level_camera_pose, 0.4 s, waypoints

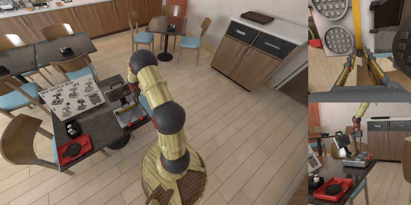R -158 869 636, -1 100 1, -52 -1 85, 25. Camera 1732, 0 81 59, 100 0 0
R461717409499600501448499585025

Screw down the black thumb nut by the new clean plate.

R460717409499600501530500596035
